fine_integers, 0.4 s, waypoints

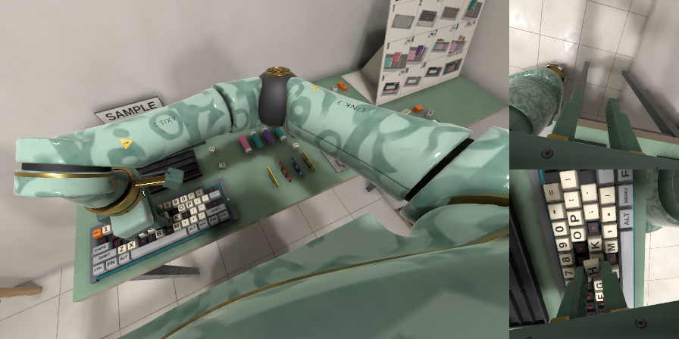R 353 118 56, -1 -1 -100, -99 -12 1, 17. L 340 452 121, 0 0 -100, 100 1 0, 30. Base. Head -24 60. Camera 178 -26 440, 46 -20 -87, -40 -92 0
35322,11838,5620,23400,-20735,1,1717,34009,45244,12073,22056,22367,2,3000,0,0,0,-4137,10496

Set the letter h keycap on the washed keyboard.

34914,13386,5161,22238,-22132,93,1232,34010,45216,12078,22049,22360,-1,3000,4,-7,4,-4131,10482
